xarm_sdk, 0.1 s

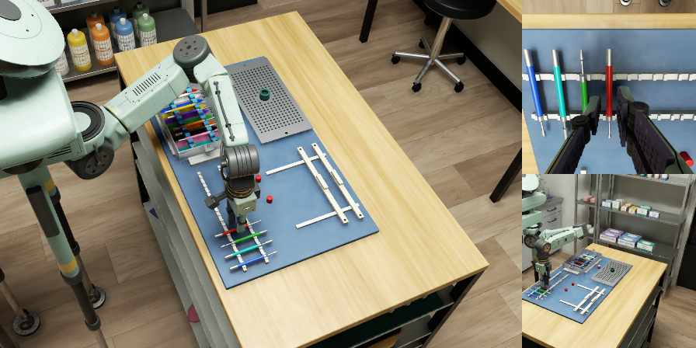R 529 -269 60, 0 0 -100, 1 100 0, 20. Base. Camera 186 -983 1289, 30 54 -79, 91 -41 6
arm.set_servo_cartesian([528.9, -268.7, 60.2, -179.9, 0.1, 179.6])
arm.set_gripper_position(139)
base.move(0.0, 0.0, 0.0)

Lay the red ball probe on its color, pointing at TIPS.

arm.set_servo_cartesian([529.9, -268.6, 55.2, -179.9, 0.1, 179.6])
base.move(-0.2, 0.2, 0.0)
